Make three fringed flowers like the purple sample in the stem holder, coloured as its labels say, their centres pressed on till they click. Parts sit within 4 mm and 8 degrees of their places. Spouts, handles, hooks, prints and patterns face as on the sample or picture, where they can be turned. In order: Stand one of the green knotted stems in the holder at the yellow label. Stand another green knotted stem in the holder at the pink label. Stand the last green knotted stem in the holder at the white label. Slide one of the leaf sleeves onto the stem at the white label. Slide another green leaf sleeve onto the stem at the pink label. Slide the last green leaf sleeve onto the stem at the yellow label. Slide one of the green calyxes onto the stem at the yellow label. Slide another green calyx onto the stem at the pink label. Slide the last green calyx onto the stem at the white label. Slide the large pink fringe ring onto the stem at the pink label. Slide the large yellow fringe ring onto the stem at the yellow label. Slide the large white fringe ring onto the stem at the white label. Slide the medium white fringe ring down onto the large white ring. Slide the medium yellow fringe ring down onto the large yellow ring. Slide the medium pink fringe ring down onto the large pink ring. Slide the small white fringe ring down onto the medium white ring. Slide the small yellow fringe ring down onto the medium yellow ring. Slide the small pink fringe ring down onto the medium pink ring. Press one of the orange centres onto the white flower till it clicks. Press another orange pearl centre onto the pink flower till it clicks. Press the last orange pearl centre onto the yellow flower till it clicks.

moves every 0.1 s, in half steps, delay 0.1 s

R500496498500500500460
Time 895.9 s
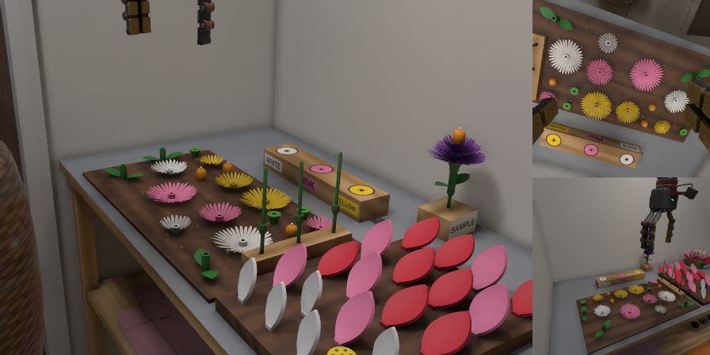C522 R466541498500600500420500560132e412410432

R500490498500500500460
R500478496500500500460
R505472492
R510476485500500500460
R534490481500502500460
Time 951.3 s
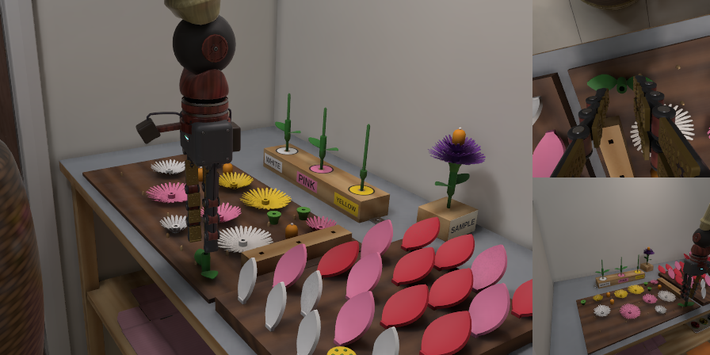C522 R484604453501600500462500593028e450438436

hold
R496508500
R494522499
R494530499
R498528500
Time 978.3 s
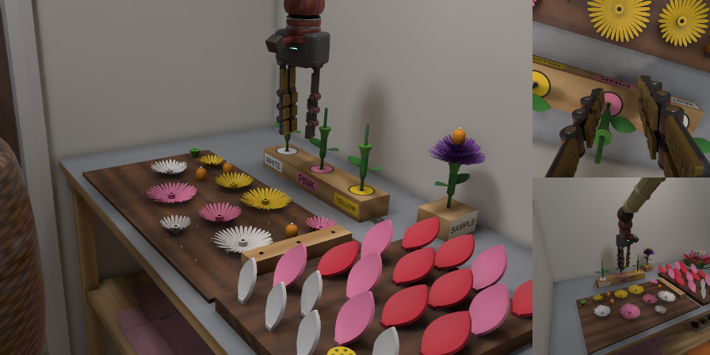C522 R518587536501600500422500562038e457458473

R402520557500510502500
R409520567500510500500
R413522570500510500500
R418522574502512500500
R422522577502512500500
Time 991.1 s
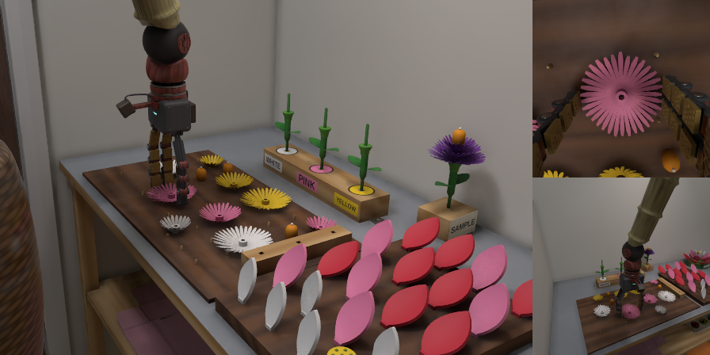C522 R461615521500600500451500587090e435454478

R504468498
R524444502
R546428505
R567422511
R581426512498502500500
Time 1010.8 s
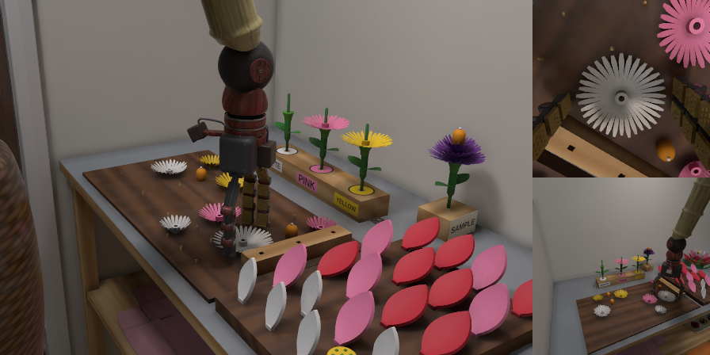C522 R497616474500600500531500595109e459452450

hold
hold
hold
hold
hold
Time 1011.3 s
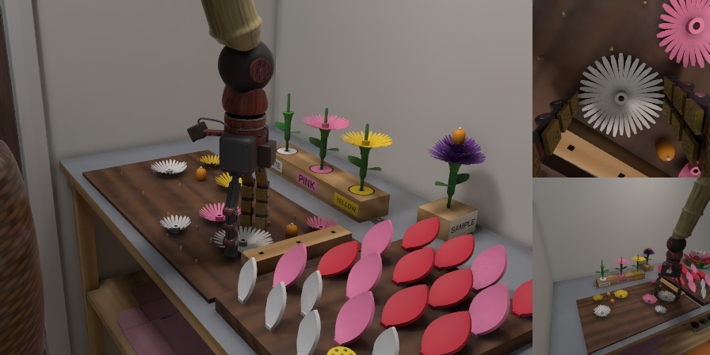C522 R497616474500600500531500595092e458452450

hold
hold
R498484500500500500497
R500468504500498500500
R502444524500496500500
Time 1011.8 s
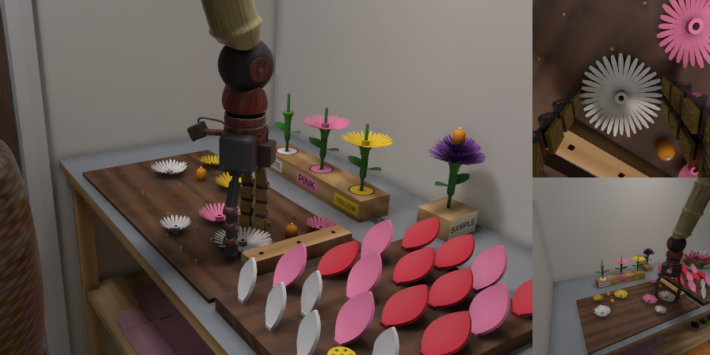C522 R496615474500600500531500595089e458451449

R501432548500494500500
R503428575500486500500
R501436589500476500500
R502440599500472500500
R502444601500470500500
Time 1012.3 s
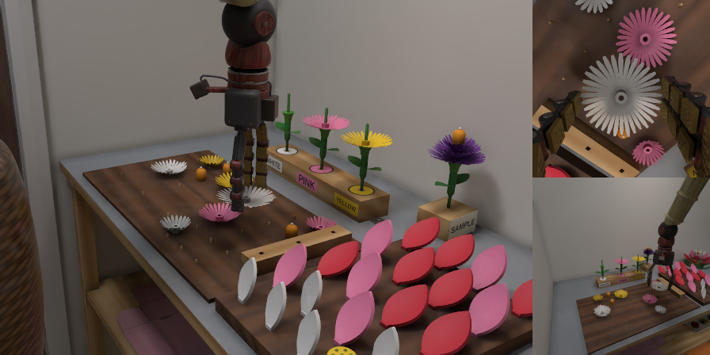C522 R497599488500600500521500598087e451443452

R502448601500468500500
R502450601502466500500
R504452603502466500500
R504454603502466502500
R504456605502468500500
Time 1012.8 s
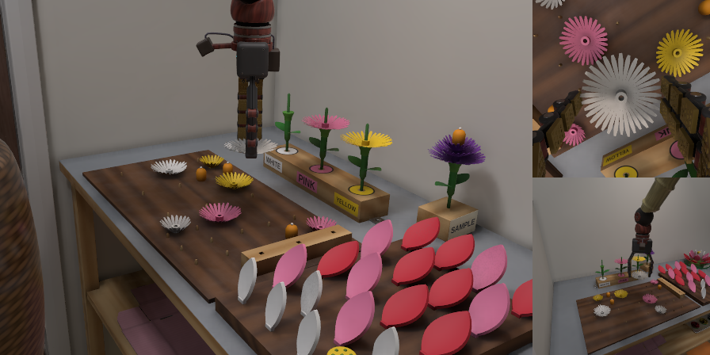C522 R498586515500600500492500600087e446443462

R504456605502468500500
R504458605502468500500
R504460603502470500500
R504464601502474500500
R503468593502480500500
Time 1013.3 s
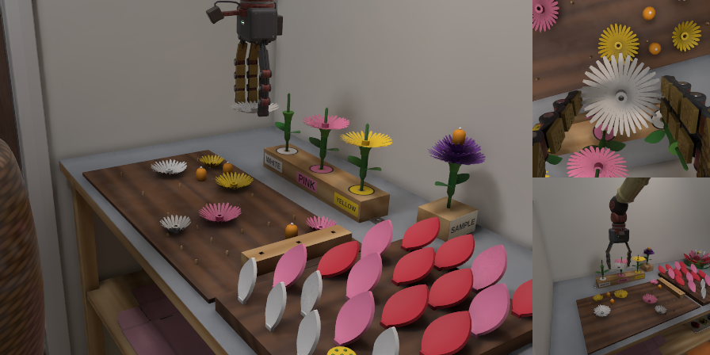C522 R499576543500600500464500593087e445449474

R503476569502488500500
R502484542
R502490516
hold
hold
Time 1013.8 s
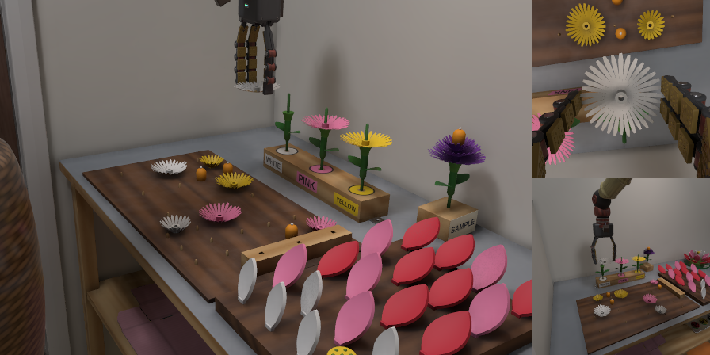C522 R500571559500600500454500589087e445455482

hold
hold
hold
R500498496
R503498494
hold
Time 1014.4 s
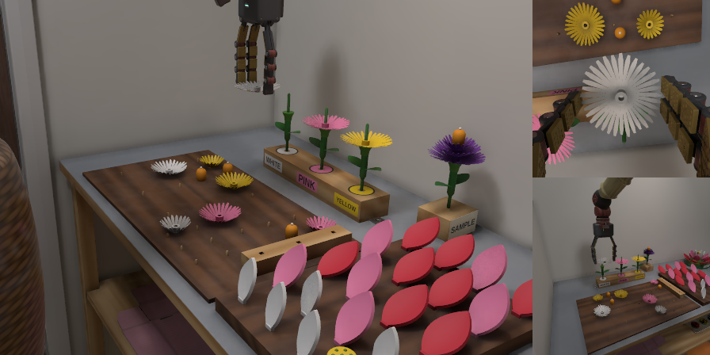C522 R500571559500600500455500589087e445455482

hold
hold
R514498505
R531500515
R548502525
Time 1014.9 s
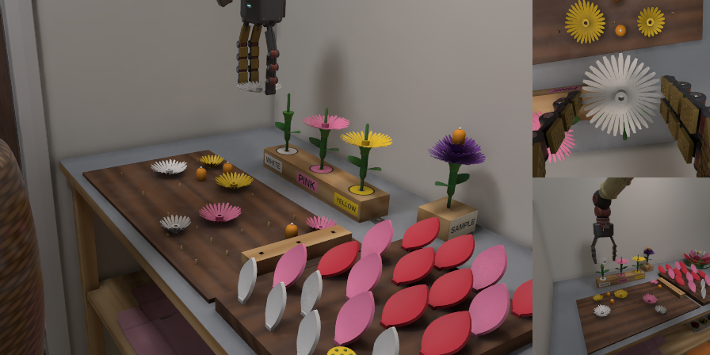C522 R502572560500600500455500589087e446456482

R558500528
R556500528
R548498523
R533500515
R519500508
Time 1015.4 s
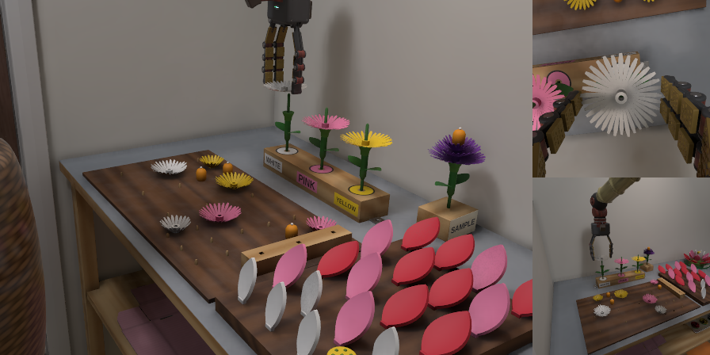C522 R515573568499600500455500589087e453470487

R508504501
R502508498
R498512496
R498516498
R500522496
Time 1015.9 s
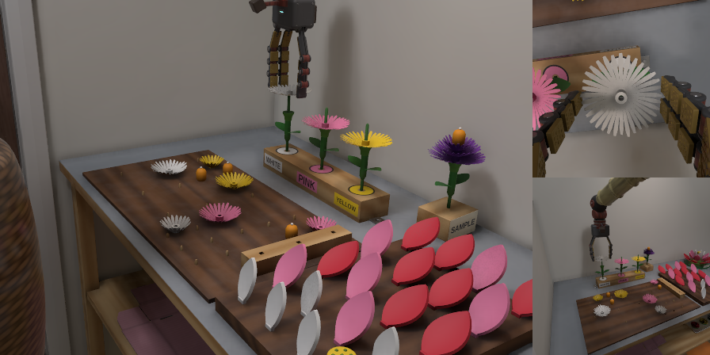C522 R517575568499600500455500589087e455474488

R500530496
R500532496
R498528496
R498518496
R498508496500500500522
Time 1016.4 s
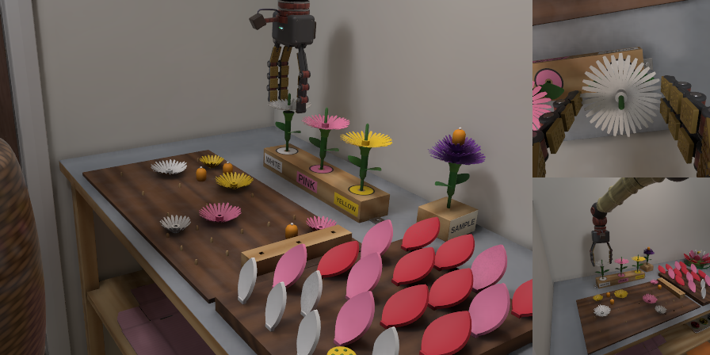C522 R517584568499600500455500589087e456478489

Re505518509
hold
hold
hold
hold
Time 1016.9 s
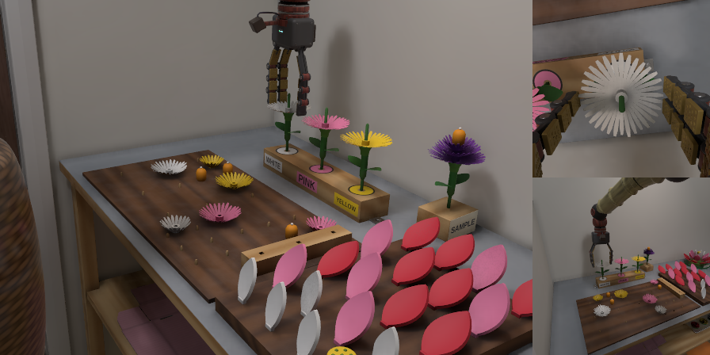C522 R517585568499600500455500589096e456479490

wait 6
R498496496
hold
hold
hold
R487494491
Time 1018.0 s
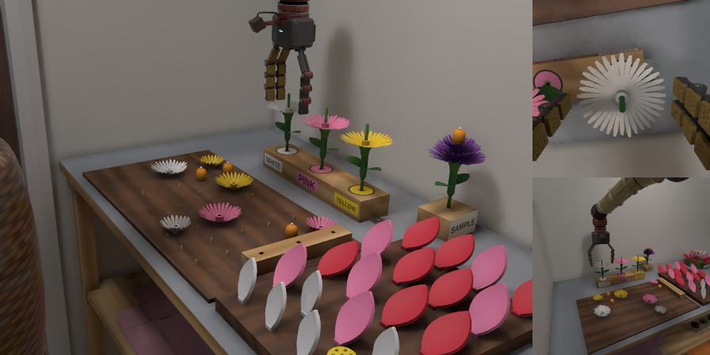C522 R517584568499600500455500589109e456478490

R473492485
R448492477
R427496469
R409506465
R403514468500500500479
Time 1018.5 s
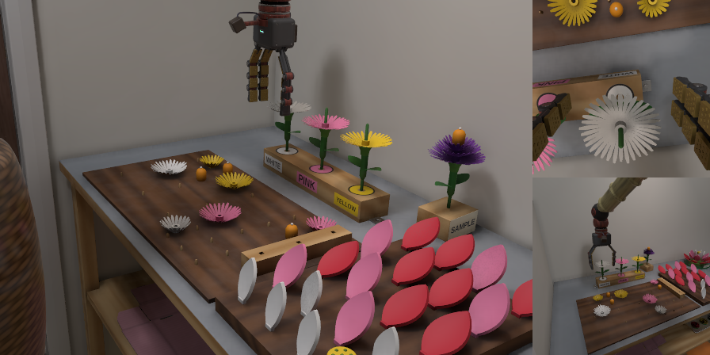C522 R505584563500600500455500589109e451468487

R402522470
R402526474
R404532474
R404534476500500500500
R406538477
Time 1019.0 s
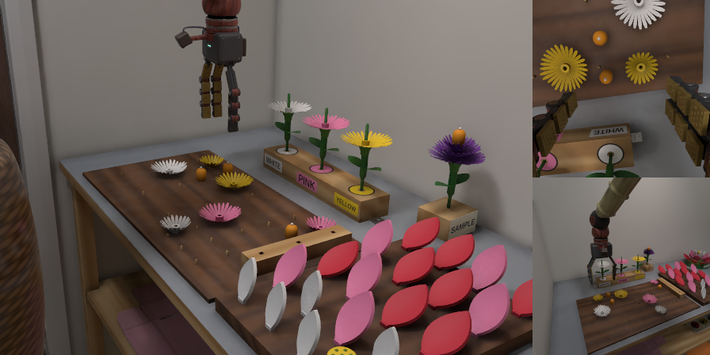C522 R480592557500600500455500589094e439457485

R408540479
R416542480
R425540483
R445530485
R467518489
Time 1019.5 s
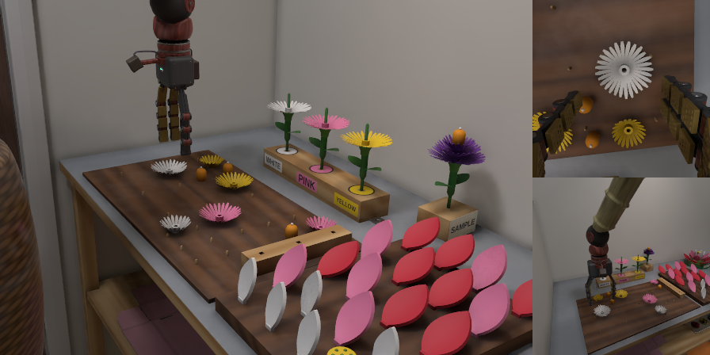C522 R458603552501600500455500589088e429456487

R486506495
hold
hold
R500494498
hold
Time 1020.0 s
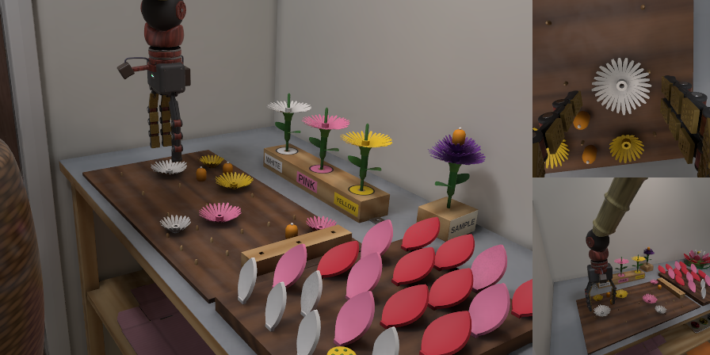C522 R455605552500600500455500589088e427457488

hold
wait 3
R502512498
R502526500
R500536498500498500500
R500532498
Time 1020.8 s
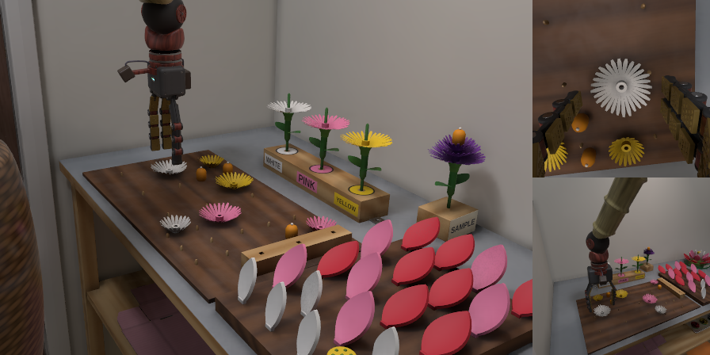C522 R455608552500600500455500589088e428459489

R500522496
R500510498
hold
hold
R500496498500500500478
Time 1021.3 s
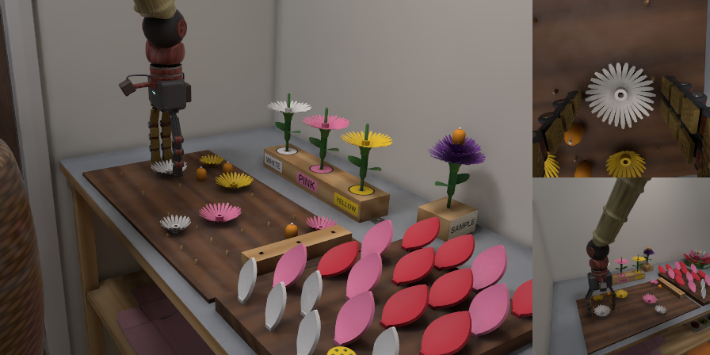C522 R455614552500600500454500589088e428463491

hold
hold
hold
R500496496
hold
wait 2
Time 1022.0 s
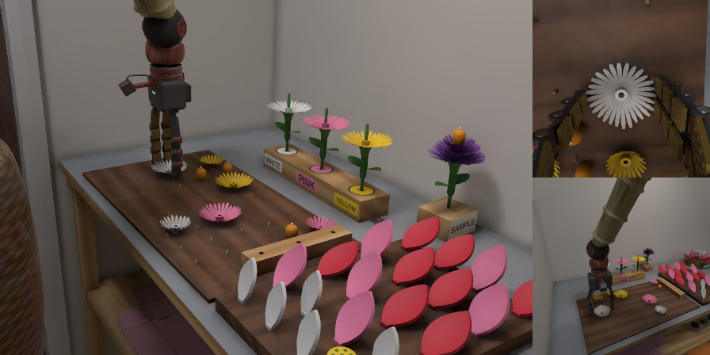C522 R455614552500600500454500589074e428463491

hold
hold
hold
R500482498
R504464498
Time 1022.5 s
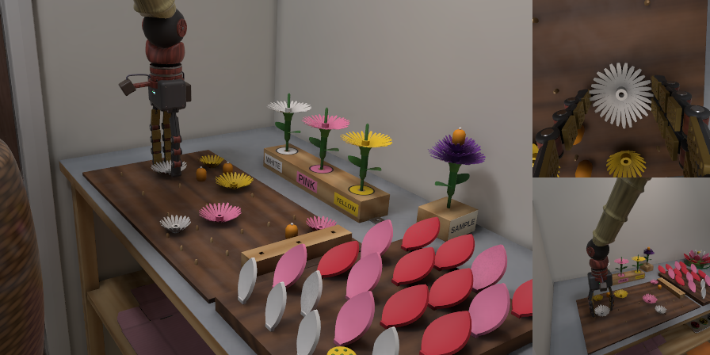C522 R455614552500600500454500589068e428462491

R524436502
R546418503
R569410509
R583418510
R591424513
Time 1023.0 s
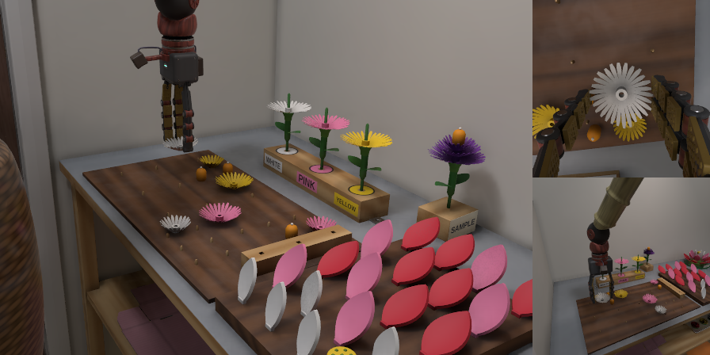C522 R463598553500600501454500589068e430454486

R593426515
R593428513
R595432513
R593434515
R585440514
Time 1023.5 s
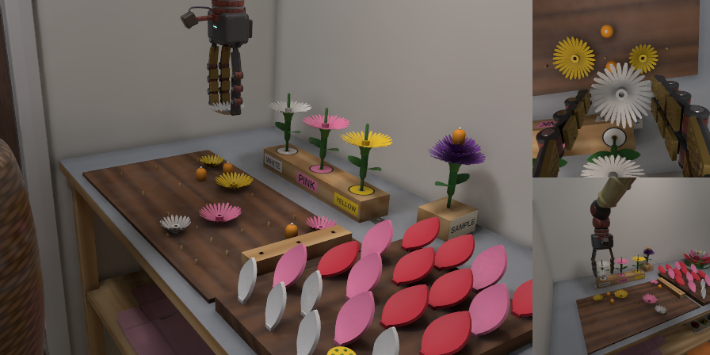C522 R488580557500600500454500589068e440453482

R563452512
R539466508
R516482504
hold
hold
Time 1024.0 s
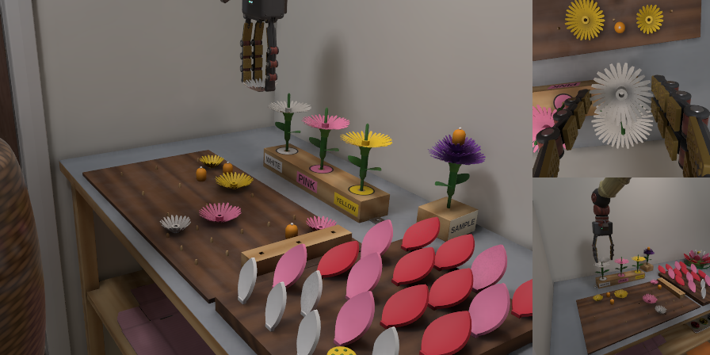C522 R502570561500600500454500589068e446456482

hold
R500496496
hold
hold
R500498496
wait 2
R500496496
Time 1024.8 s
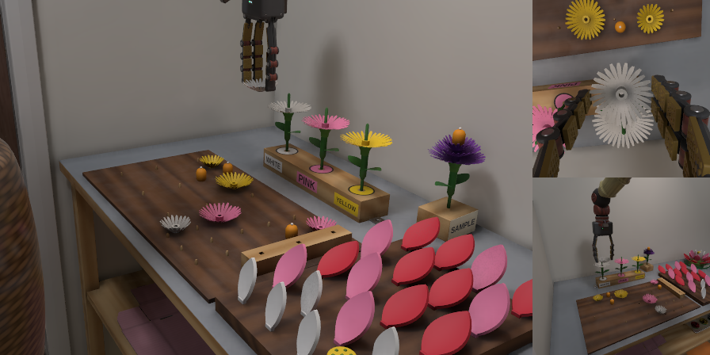C522 R502570561500600500454500589068e446456482

hold
R508496501
R520498506
R535500515
R548502523
R552502525
R548500521
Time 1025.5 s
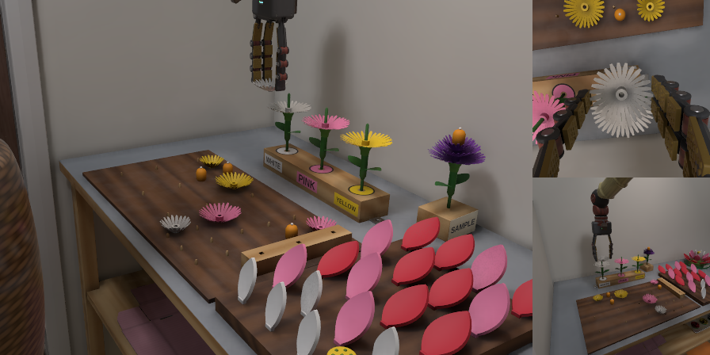C522 R509570564500600500454500589068e450462485

R537498516
R523498508
R512502503
R504508498
R500510498
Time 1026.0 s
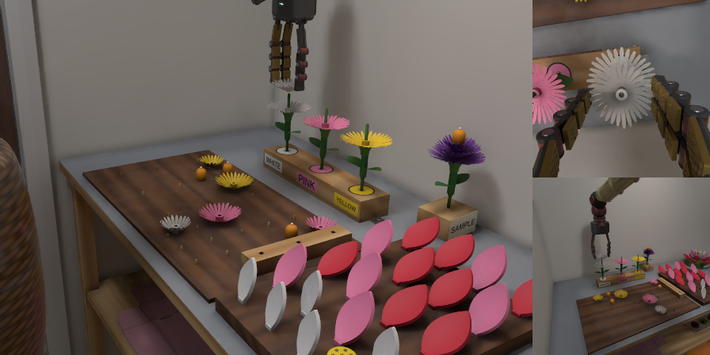C522 R517571568500600500454500589068e455472488

R500514498
R500516496
R498520496
R499520494
R499520494
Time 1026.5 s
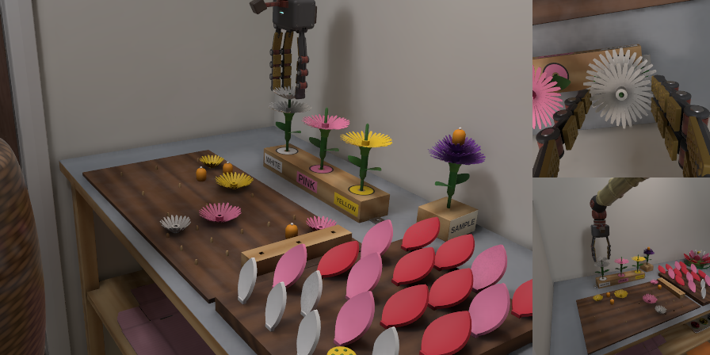C522 R518576569500600500454500589068e455474489

R499516494
R498510496
R500502498502500500520
hold
hold
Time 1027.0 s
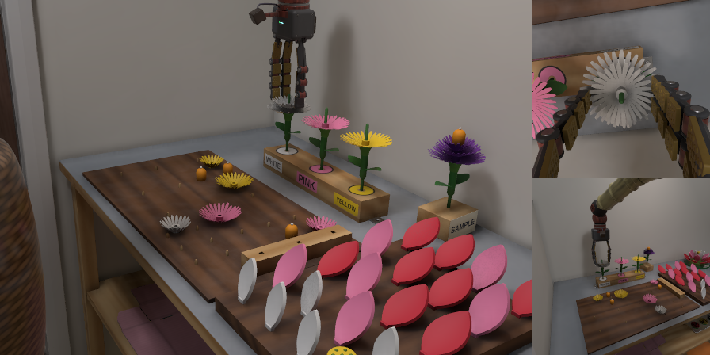C522 R518580568500600500454500589068e456476489

R498496496
hold
hold
hold
hold
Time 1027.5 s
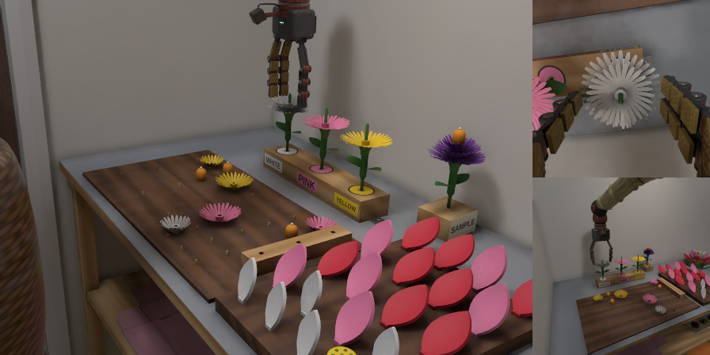C522 R518580568500600501454499589088e456476489

hold
hold
R487488491
R472480481500502500500
R449468467500508500500
R434466455500516500500
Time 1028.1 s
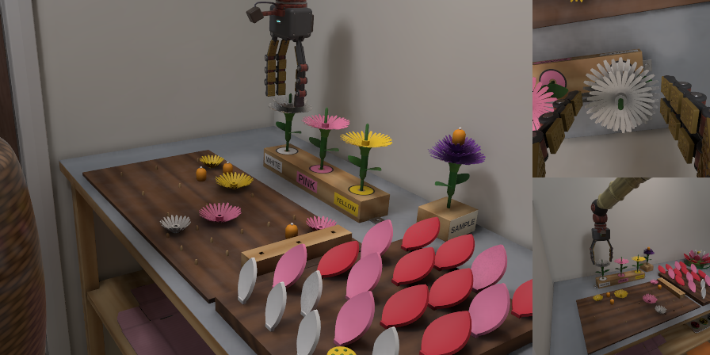C522 R515579567500600501454499589088e454472488

R431476449500526500500
R439492450500534500500
R451512451498540502500
R460524454498542502500
R468534455500540502500
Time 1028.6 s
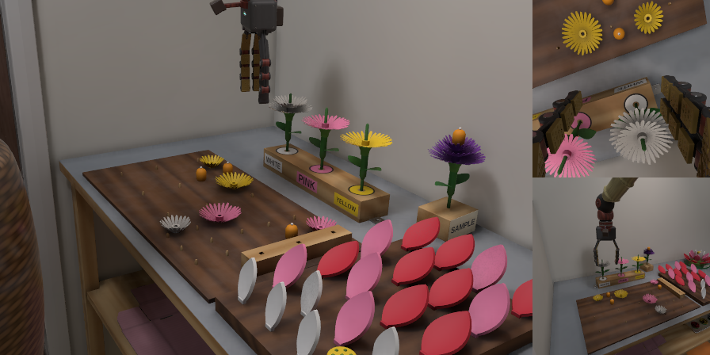C522 R499576555501600501478499597088e445454480

R476538457500540502500
R480542458500540502500
R484548462500540500500
R489552465500540500500
R489556465500540500500
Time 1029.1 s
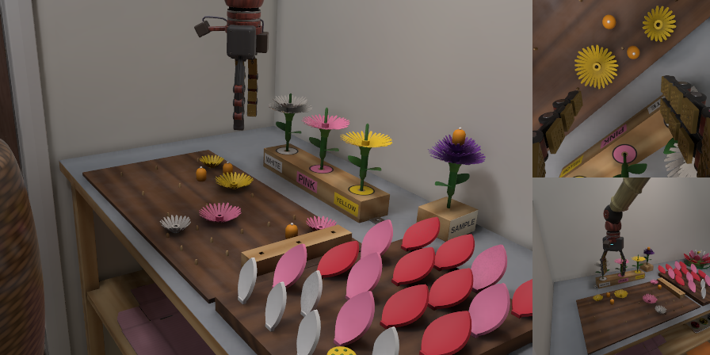C522 R493587545500600501514499599088e444452478

R491560465500540500500
R489562465500536500500
R489550471500526500500
R488534477502514500500
R493516485
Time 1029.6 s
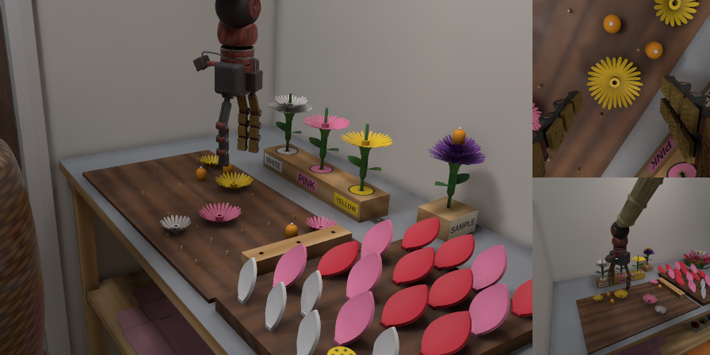C522 R490603537500600500545500589088e446458478

hold
R500496498
hold
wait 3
R500496500
hold
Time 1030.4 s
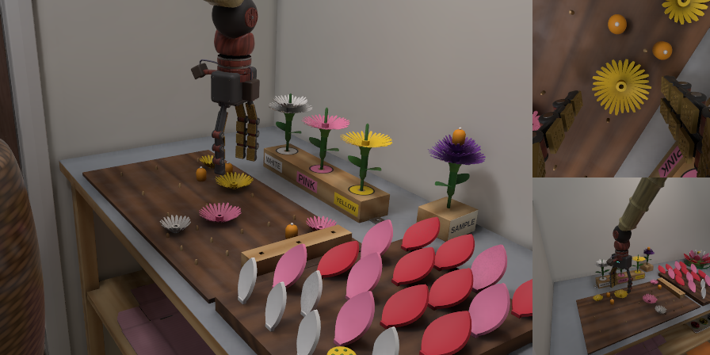C522 R490605536500600501547499588088e446458478

hold
hold
R500512496
R501526494498500500500
R501536494
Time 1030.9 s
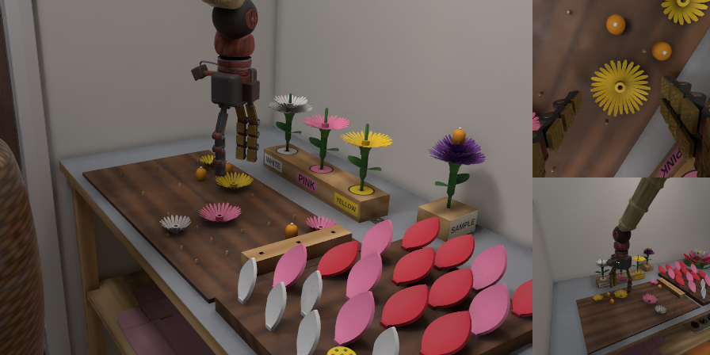C522 R490607536500600501547499588088e446459479

R500532498
R500522498
R500510498
hold
hold
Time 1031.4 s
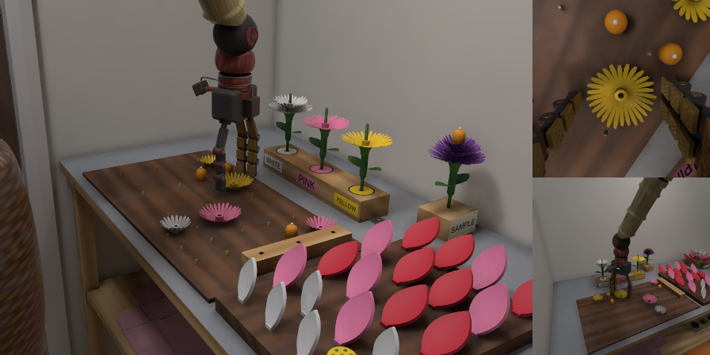C522 R490614536500600500547500588088e448464481

R500496498
R500498498500500500479
hold
R500496498
hold
hold
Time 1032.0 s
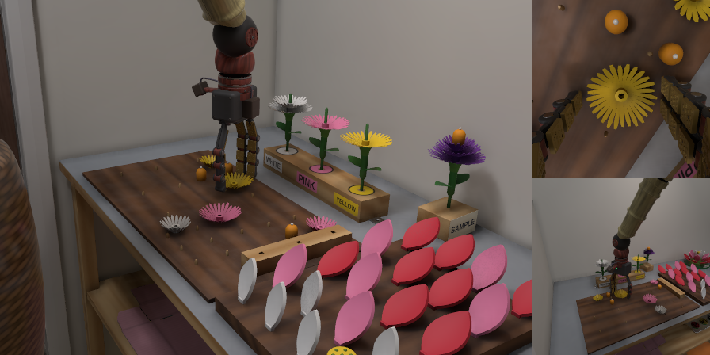C522 R490614536500600500547500588087e448465481

hold
hold
hold
hold
hold
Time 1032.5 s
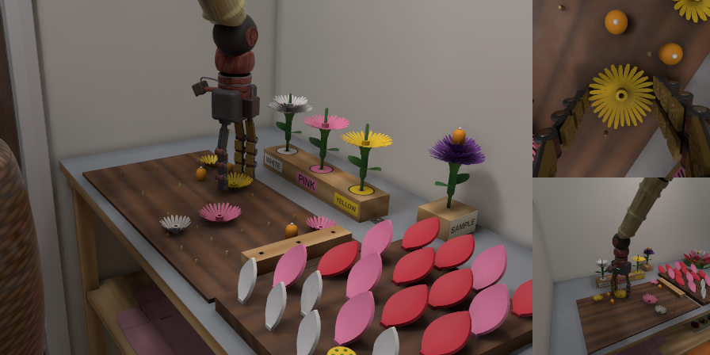C522 R490614536500600500547500588070e448465481

hold
R500498496500500500497
hold
hold
Re505502511
hold
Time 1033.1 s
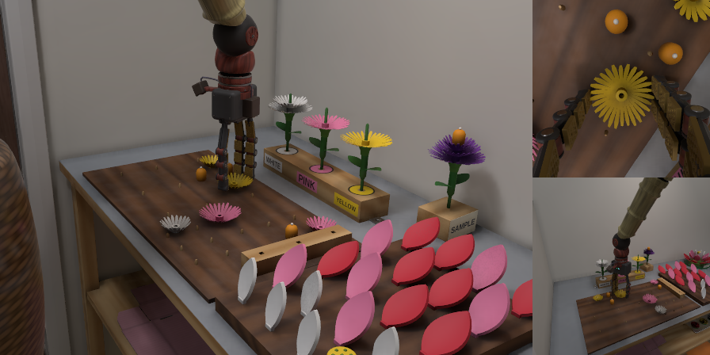C522 R490614536500600500547500588068e448465481

hold
hold
R498486498
R500470496502498500500
R513444489502496500500
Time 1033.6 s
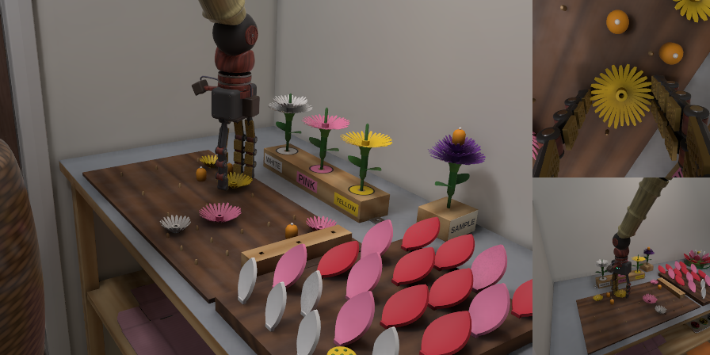C522 R490613535500600500547500588067e448464481

R528426479500492500500
R545418468500482500500
R554422457500474500500
R565428454500468500500
R569430455498466500500
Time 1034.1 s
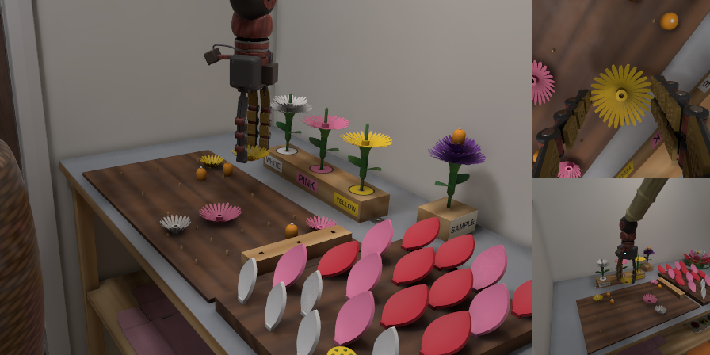C522 R500594528500600501533499594067e449453473

R571434455498466500500
R573436455500466500500
R577440457500466500500
R578442460498466500500
R578448467498470500500
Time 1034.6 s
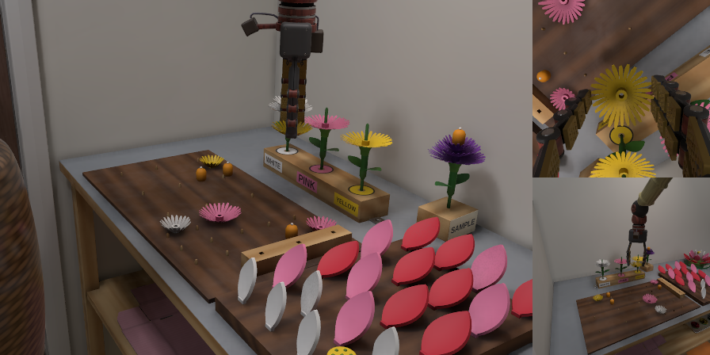C522 R519579517500600501503499600067e454446462

R573452475500476500500
R554466485500486500500
R535478493500494498500
R514490499
hold
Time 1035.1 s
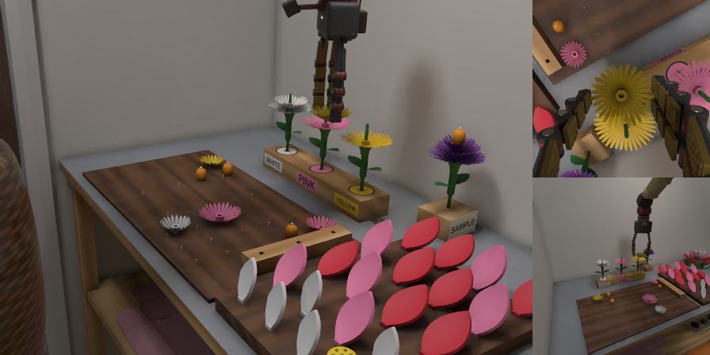C522 R534570513500600501488499599067e460447458

hold
hold
hold
R496496500
R494496501
hold
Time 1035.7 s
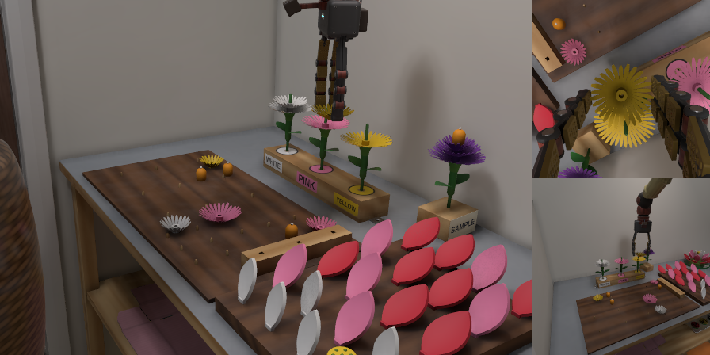C522 R534570513500600501488499599067e460447458

hold
hold
R512498501
R530498503
R548500507
